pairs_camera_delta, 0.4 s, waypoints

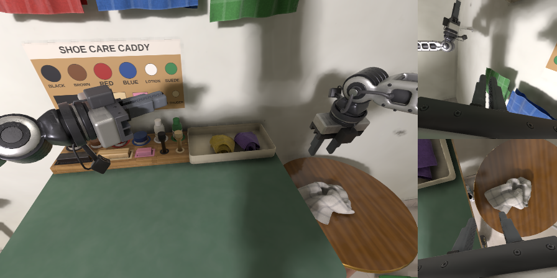R 317 29 565, 0 66 75, 99 -9 8, 44. L -97 -75 383, 79 -37 49, -61 -52 60, 7. Base. Head -10 37. Camera 1265, 0 -80 -60

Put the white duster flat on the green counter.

R: position x=+56 y=+43 z=+4 rotation rx=-6.5 ry=-0.4 rz=+0.5 | L: position x=+0 y=+0 z=+0 grip=+1 | base forward=+0 left=+0 turn_left=+0.0
